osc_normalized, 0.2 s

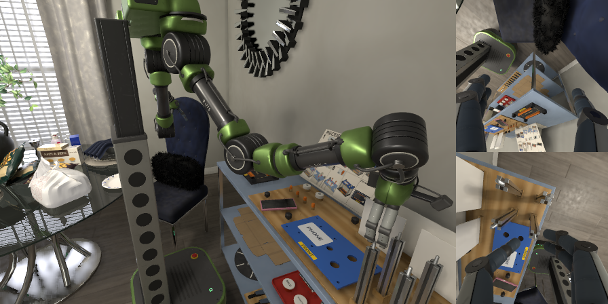R 320 -770 243, 0 0 -100, -97 -24 0, 37, tips 0 -28 146, 12 26 146, -12 26 147. L 242 560 254, 16 -29 -94, 88 48 0, 126, tips 0 75 145, 12 -74 147, -12 -74 147. Base. Camera -157 -971 582, 43 84 -34, 89 -46 -2

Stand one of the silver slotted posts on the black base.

[0.005, -0.001, -0.011, 0.000, 0.000, 0.000, 0.41, 0.000, 0.000, 0.000, 0.000, 0.000, 0.000, 0.000, 0.000, 0.000, 0.000, 0.000, 0.000, 0.000, 0.000, 0.000, -1.00, 0.000, 0.000, 0.000, 0.000, 0.000, 0.000, 0.000, 0.000, 0.000, 0.000, 0.000, 0.000]
